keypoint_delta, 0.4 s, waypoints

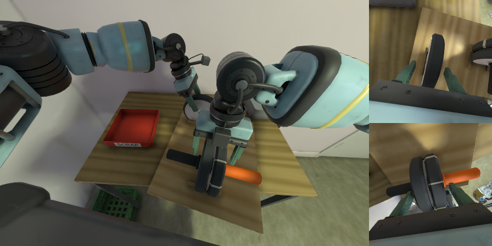R 79 309 157, -5 98 -20, 96 -1 -28, 90. L 52 317 391, 45 88 -13, -29 0 -96, 71. Base. Head 12 49. Camera 1160, 0 75 66, 100 0 0

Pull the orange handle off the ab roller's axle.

R500498501500500499500500499 L500498500498501495501501504 B500500500 E499500
